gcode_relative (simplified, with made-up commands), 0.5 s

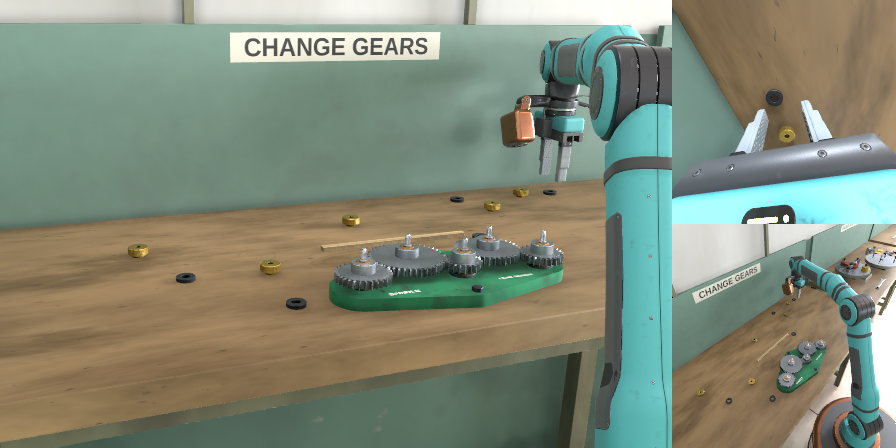R 728 -496 51, 0 0 -100, -98 22 0, 47. Base. Camera -344 660 408, 82 -49 -30, -51 -86 2

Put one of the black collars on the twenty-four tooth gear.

G91 G1 X3.7 Y-3.9 Z-5.9 A0.2 B0.2 C0.0 S47.4
